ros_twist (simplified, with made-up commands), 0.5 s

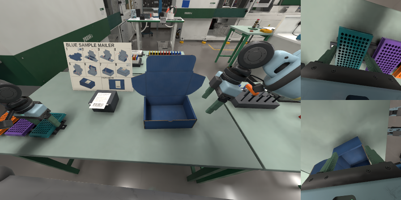R 504 -211 144, -3 25 -97, -99 13 7, 84. L 405 522 33, 0 0 -100, -3 100 -1, 85. Base. Head 5 46. Camera 195 7 460, 69 6 -72, 9 -100 0

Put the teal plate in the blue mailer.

right_twist: {linear: {x: 0.000, y: 0.000, z: 0.000}, angular: {x: 0.00, y: 0.00, z: 0.00}}
right_gripper: {position: 0.084}
left_twist: {linear: {x: 0.004, y: -0.016, z: 0.157}, angular: {x: 0.00, y: 0.00, z: 0.00}}
left_gripper: {position: 0.081}
cmd_vel: {linear: {x: 0.000, y: 0.000}, angular: {z: 0.000}}
head: {pan: 0.00, tilt: 0.00}
